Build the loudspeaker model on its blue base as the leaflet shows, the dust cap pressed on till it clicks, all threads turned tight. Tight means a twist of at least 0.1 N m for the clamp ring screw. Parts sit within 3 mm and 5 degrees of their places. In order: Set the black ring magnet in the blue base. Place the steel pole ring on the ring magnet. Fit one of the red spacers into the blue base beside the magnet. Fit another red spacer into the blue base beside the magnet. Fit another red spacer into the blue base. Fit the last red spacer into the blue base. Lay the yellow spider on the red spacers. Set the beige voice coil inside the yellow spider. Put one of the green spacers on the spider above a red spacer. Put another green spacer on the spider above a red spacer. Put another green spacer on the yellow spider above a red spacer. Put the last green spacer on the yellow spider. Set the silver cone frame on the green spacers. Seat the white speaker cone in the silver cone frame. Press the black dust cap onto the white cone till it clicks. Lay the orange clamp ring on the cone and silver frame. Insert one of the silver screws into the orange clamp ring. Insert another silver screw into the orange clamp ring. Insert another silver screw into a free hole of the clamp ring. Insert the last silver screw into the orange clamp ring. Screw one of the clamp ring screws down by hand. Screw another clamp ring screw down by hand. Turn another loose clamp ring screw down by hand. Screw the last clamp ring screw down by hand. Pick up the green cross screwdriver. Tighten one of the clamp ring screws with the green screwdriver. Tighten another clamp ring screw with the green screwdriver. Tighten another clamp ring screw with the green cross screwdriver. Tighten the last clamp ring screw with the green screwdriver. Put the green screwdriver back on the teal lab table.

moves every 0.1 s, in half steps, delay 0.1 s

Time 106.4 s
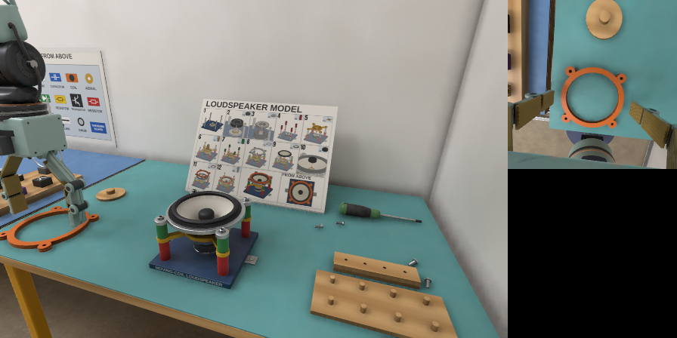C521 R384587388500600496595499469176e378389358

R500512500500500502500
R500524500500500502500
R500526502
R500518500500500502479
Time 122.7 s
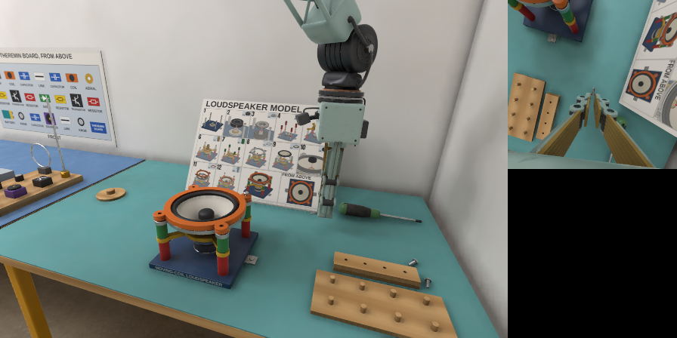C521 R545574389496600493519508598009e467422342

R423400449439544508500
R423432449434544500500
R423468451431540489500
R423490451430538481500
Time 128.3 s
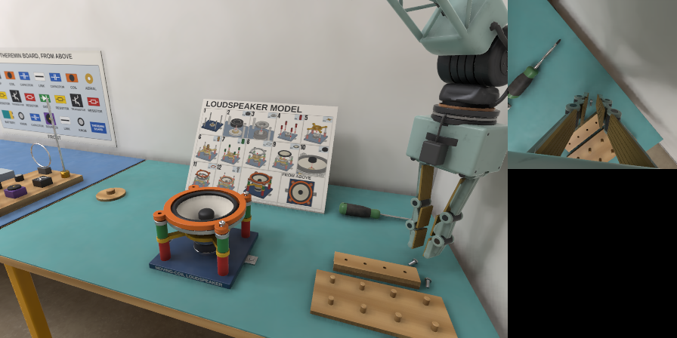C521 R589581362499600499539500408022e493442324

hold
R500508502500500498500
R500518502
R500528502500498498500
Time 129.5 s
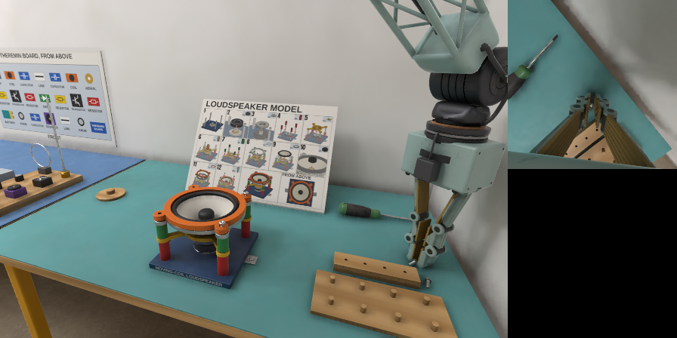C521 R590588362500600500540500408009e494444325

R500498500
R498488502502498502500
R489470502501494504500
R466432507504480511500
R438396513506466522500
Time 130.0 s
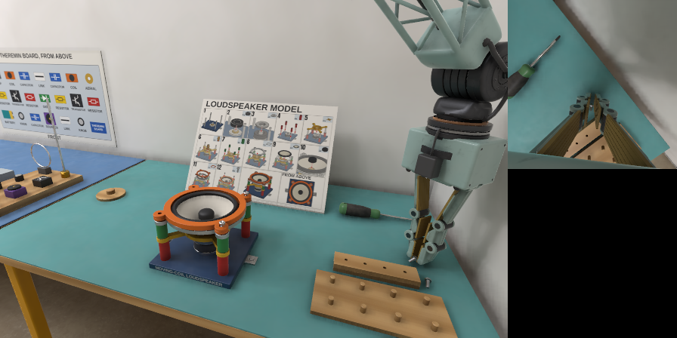C521 R589585362499600500542501409009e493443325

R410372520510450531500
R395376525514440540500
R384398526521434543500
R382430528529434545500
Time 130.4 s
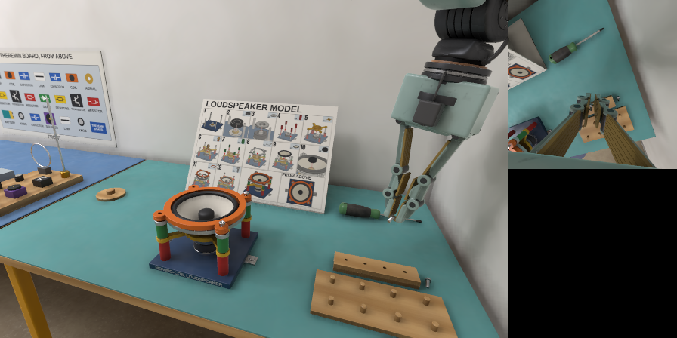C521 R572561366483599504569514429009e485431323

R382468526535436546500
R384488526540438543500
R384498526547440541500
R382500526551444537500
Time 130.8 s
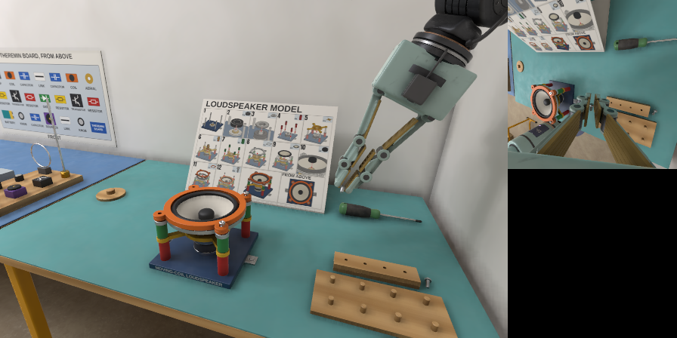C521 R544551372452587511585549481009e484430322

R382502526556446536500
R382500528560450533500
R384500526565456530500
R384498526570460527500
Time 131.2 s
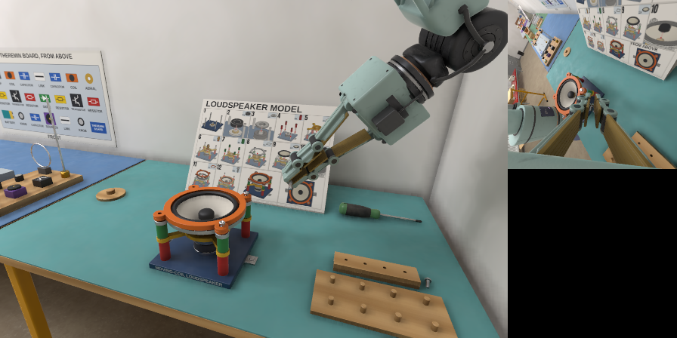C521 R518551377429568519569562536009e486432323

R386498527574466526500
R386498525575470522500
R389500523576476518500
R393500524574480516500
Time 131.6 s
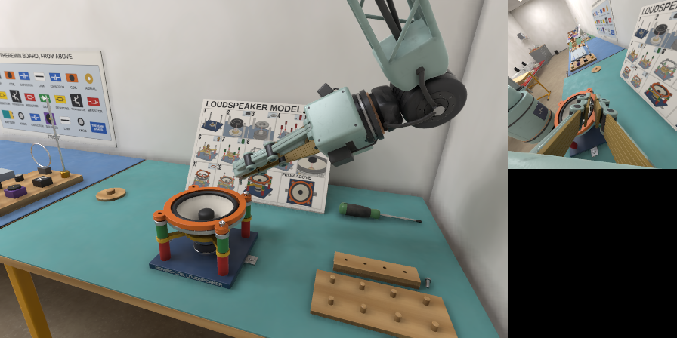C521 R497551382416546528549544575009e487434325

R408510521567486512500
R427522517553492509500
R455524509533496507500
R479520504516498503500
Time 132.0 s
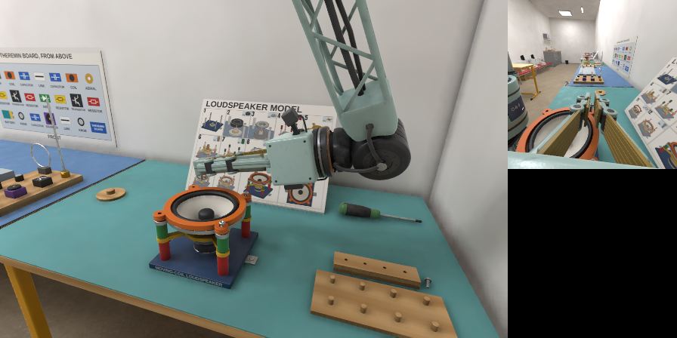C521 R477553386409523535538506592009e489439328

R494512501
hold
hold
hold
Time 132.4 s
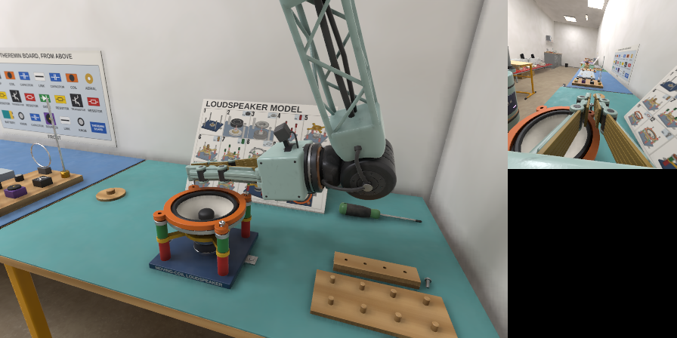C521 R474555387409519536537500593009e490442330

R500506500
R498512500
R500520500
R500522500
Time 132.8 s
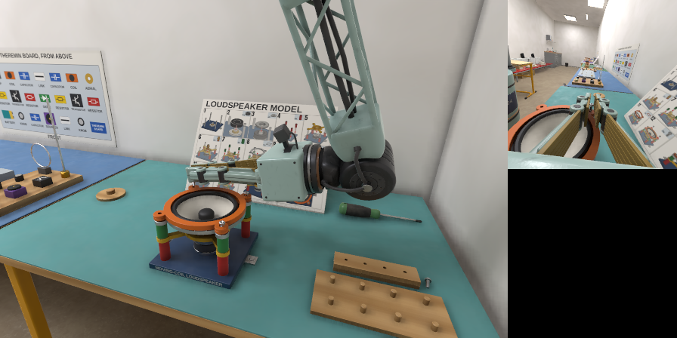C521 R474557387409519536537500593009e491443330

R500518500
R500508500
R500502500
hold
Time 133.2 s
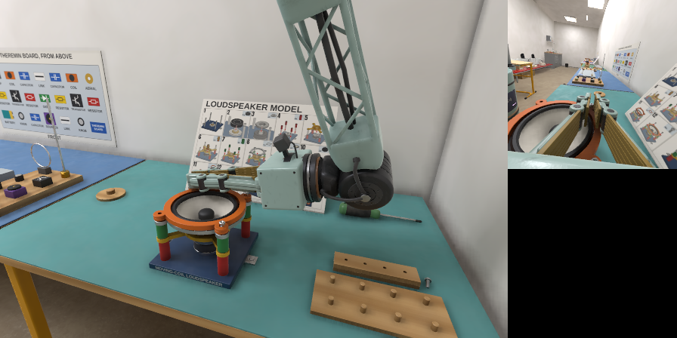C521 R474560387408518536537500593009e492446330

hold
R500502500500500498512
hold
hold
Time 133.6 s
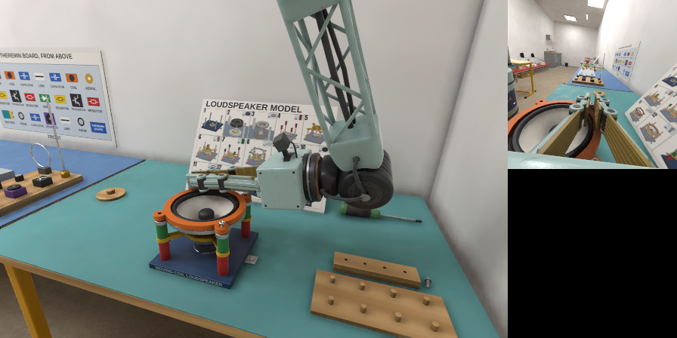C521 R474560387409519536537500593016e492445330

hold
R502490498498500500500
R507476497494500501500
R522464492482502500505
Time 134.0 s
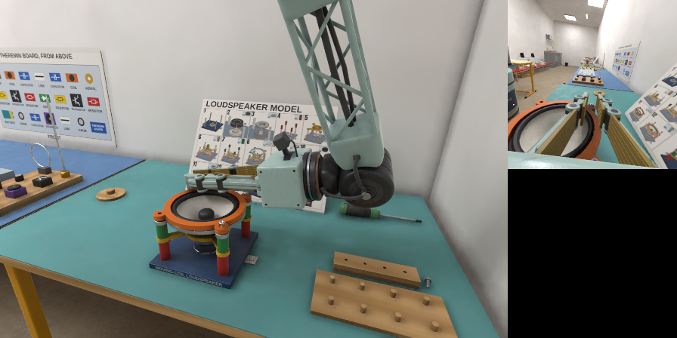C521 R474559386409519536537501593022e492445330

R545458483462506498500
R567466473446510497500
R582482468434514494500
R591500466428518493500
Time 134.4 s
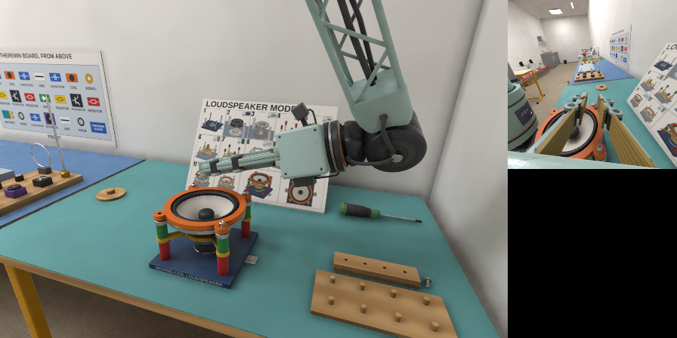C521 R486551382411532533542529586027e488437326

R593502465426524492500
R597504465424530490500
R598504464427534487500
R598504464430538483500
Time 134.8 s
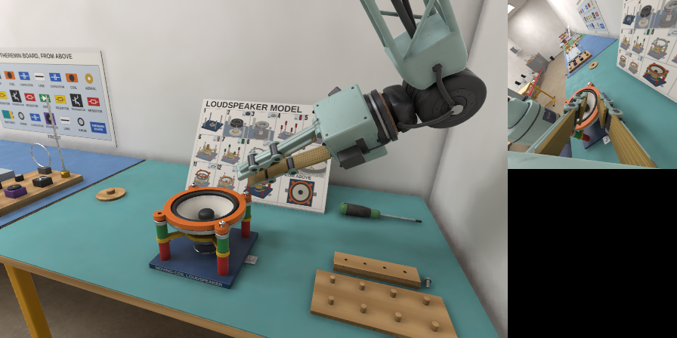C521 R509551374421556524561566544027e487433320

R598504462432542482500
R598502464437546480500
R598502464439548479500
R598504464442552475500
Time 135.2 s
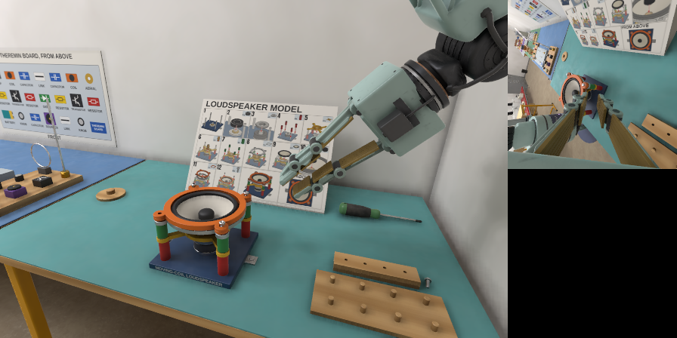C521 R530551366436575517574566488027e487430318

R598506464446556474500
R598508462451558471500
R602520462455560470500
R600544464460564469500
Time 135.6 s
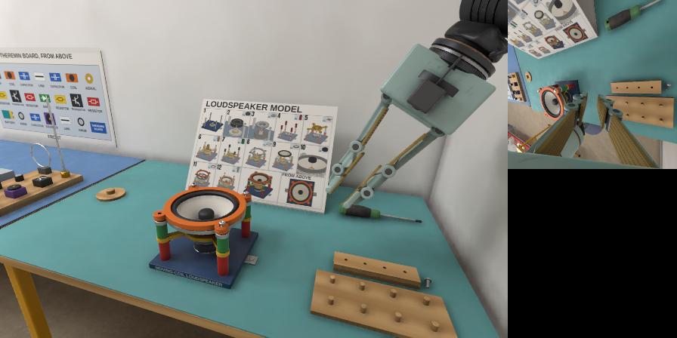C521 R551553359456589510566540437027e486429316

R600580464464566466500
R598604464469566465500
R598606464473568464500
R595586465479564463500
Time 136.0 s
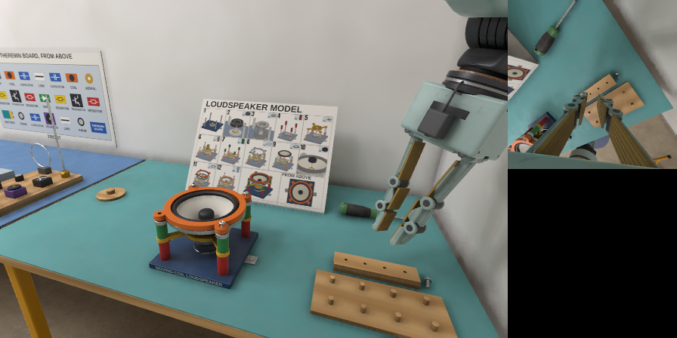C521 R572572351479598504531510405027e491435315

R584560469485556464500
R564534477490544469500
R537514488494528478500
R518504494497512485500
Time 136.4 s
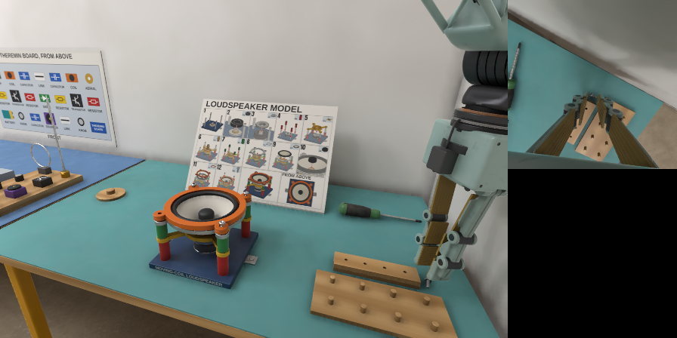C521 R585581347495600501501501400027e492437315

hold
R500502498499500496500
R500502500
hold
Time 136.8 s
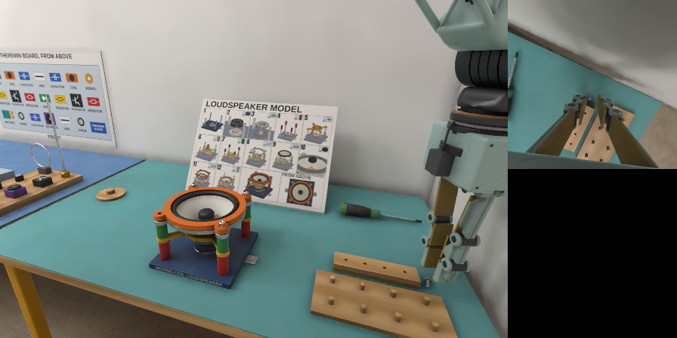C521 R587581346500600500497500400027e491435315

hold
R500508500
R500516500
R500528500
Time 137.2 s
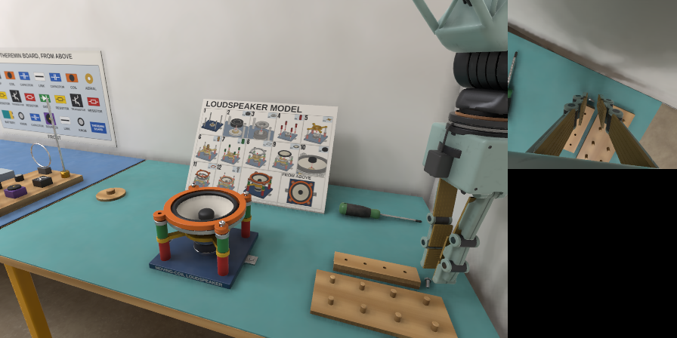C521 R587582346500600500498500400027e491435315

R500532500
R500524500
R500512500
R500504500
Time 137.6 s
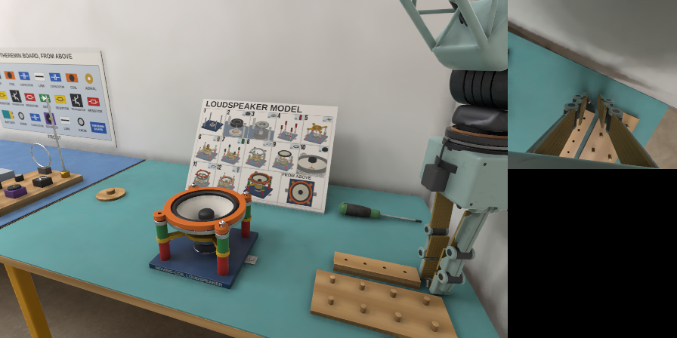C521 R587587346500600500498500400027e493438316

hold
hold
R500500500500500500483
hold
hold
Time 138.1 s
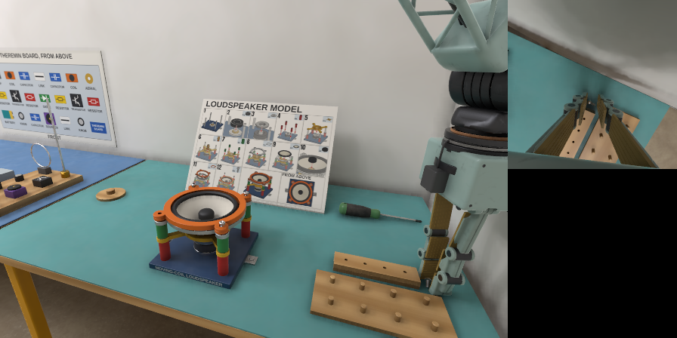C521 R587588346500600500498500400027e493438316

hold
R500498500
R500488500
R500474502
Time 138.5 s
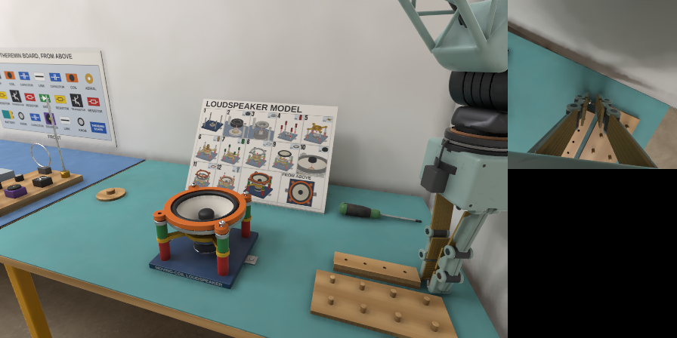C521 R587588346500600500498500400019e493438316

R499452506
R499440516
R498454540
R498488565
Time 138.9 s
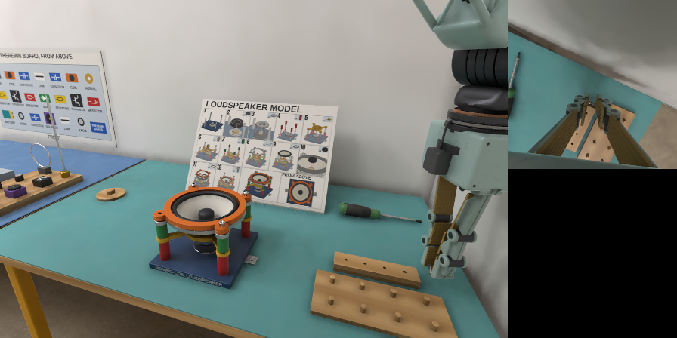C521 R587578348501600500497500400019e490433316

R498518575
R500532569
R500540547
R499538524
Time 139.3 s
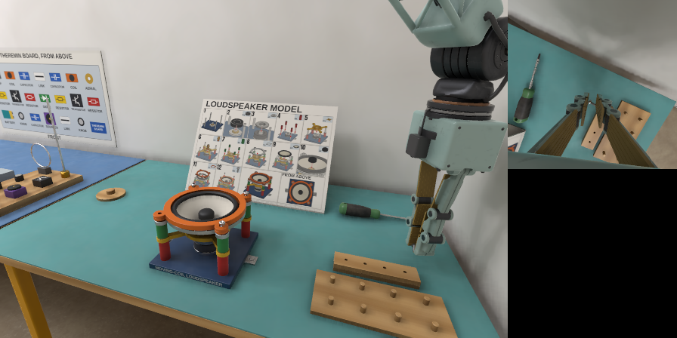C521 R586580362499600499497499400019e490439324

R498534508
R500526500
R500516498
R500508500
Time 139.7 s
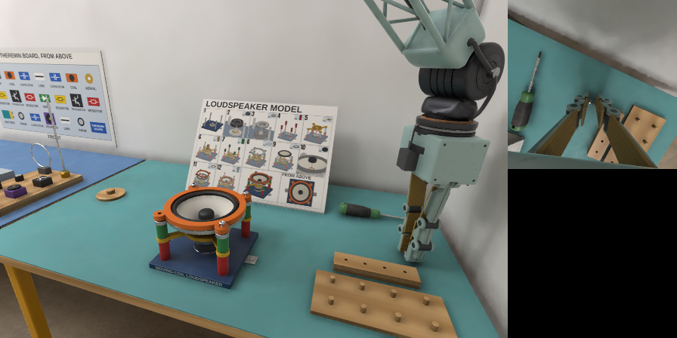C521 R586587365500600500498500400019e492442327

hold
hold
R500500500500500500512
hold
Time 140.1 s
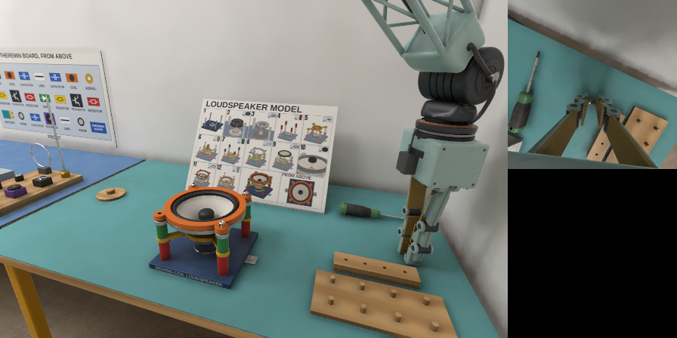C521 R586588365500600500498500400019e492443327

hold
hold
hold
hold
R500492500
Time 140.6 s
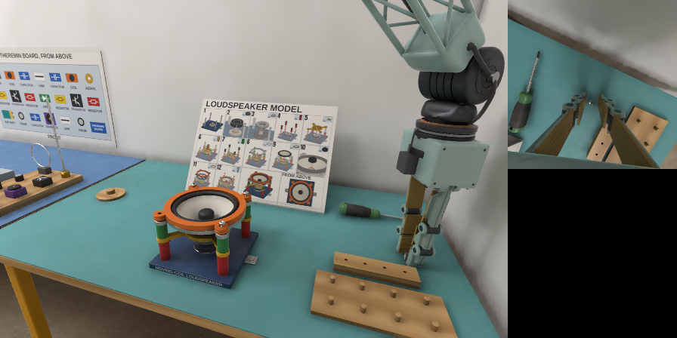C521 R586588365500600500498500400032e492442326

R500478502500496500500
R499468504500482500492
R501468506500462500500
R500478508500442500500
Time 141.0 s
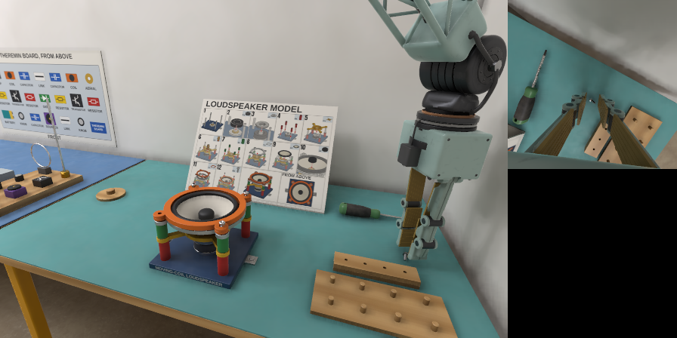C521 R586583365500600500507500400032e491441326

R500490510500428500500
R500500510500420500500
R500502510500416500500
R500500510500422500500
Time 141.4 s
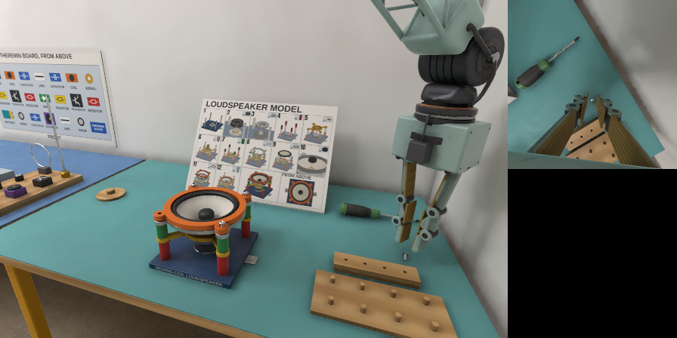C521 R586581367500600500558500419024e490440327

R500500510500432500500
R501500506500448500500
R501500504500470500500
R500500502500486500500
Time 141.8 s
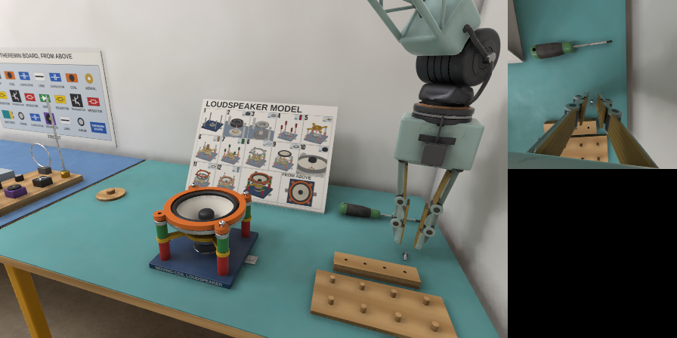C521 R586581369500600500588500453024e490441328

hold
hold
hold
hold
R502506500500506500500
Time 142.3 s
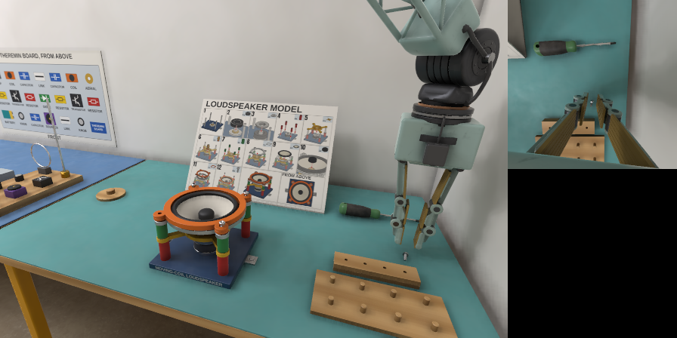C521 R586581369500600500590500456024e490441328

R502516500500508500500
R502528500500508500500
R500532500
R500524500
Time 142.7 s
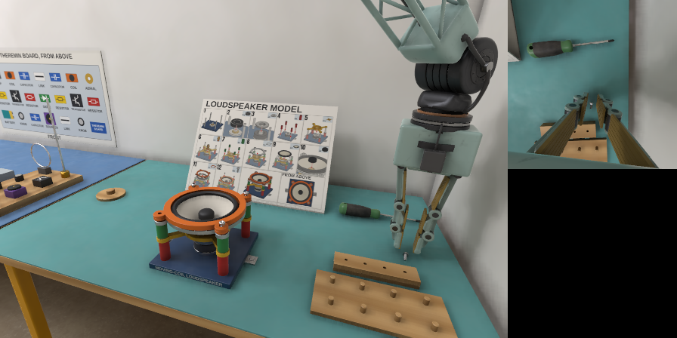C521 R586585369500600500587500451024e491442329

R500514500500500500476
hold
hold
hold
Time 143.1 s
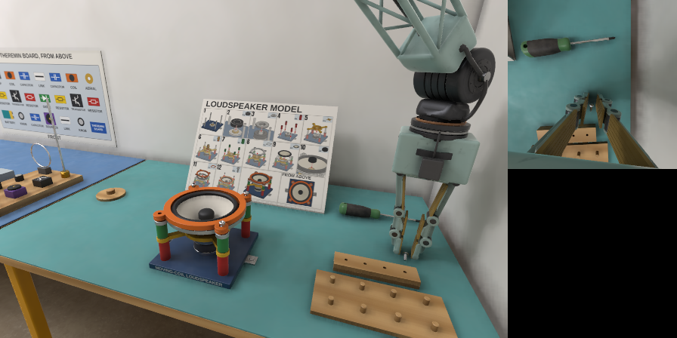C521 R586588369500600500587500451015e492444329

hold
hold
R498498500
R496488499
R486470497499494504500
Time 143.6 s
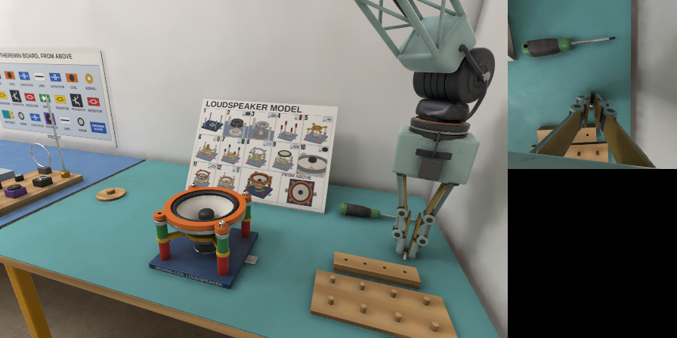C521 R586588369500600500587500451009e492444329

R460432496501482515500
R427398495501470525500
R396374490505456536500
R375380490511446545500
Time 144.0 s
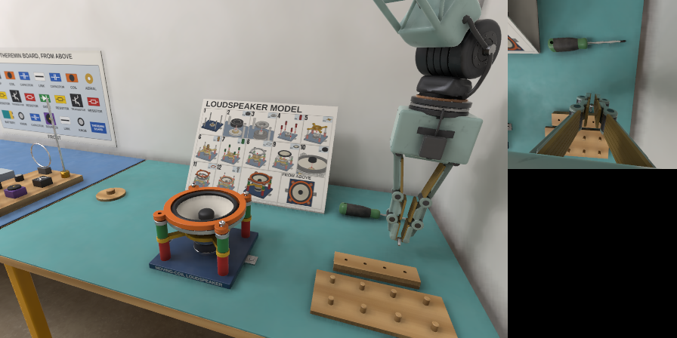C521 R578575368493600500592507462009e487436327

R366410488515442552500
R363446489521444556500
R363480489527446557500
R364494487533448554500
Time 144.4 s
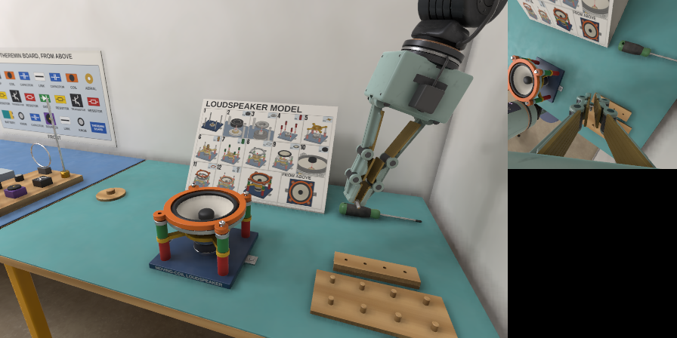C521 R550555366466594502594534504009e481426323

R362500487540450551500
R364498487546454551500
R365498490551458548500
R366498488556462547500
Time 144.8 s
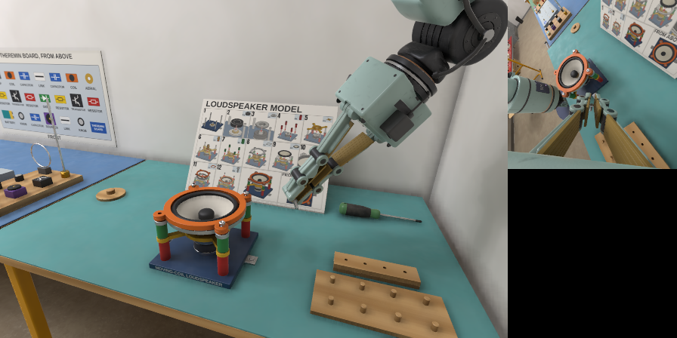C521 R518554363432573507565554553009e483427320

R364498487560468543500
R366498488565472540500
R366498488568478537500
R371498489567484533500
